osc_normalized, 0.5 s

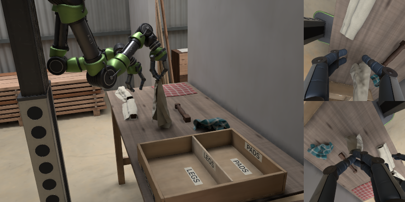R 482 17 296, 0 0 -100, -84 55 0, 0, tips 0 -5 146, 12 5 147, -12 3 146. L 392 187 192, 3 -9 -100, 96 26 0, 36, tips 0 27 146, 12 -26 147, -12 -26 146. Base. Camera 103 -1332 685, 23 91 -35, 97 -26 -4

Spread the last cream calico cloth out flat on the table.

[-0.171, -0.221, -0.294, 0.000, 0.009, -0.028, 1.00, 0.000, 0.000, 0.000, 0.000, 0.000, 0.000, 0.000, 0.000, 0.000, 0.000, 0.000, 0.000, 0.000, 0.000, 0.000, 0.43, 0.000, 0.000, 0.000, 0.000, 0.000, 0.000, 0.000, 0.000, 0.000, 0.000, 0.000, 0.000]
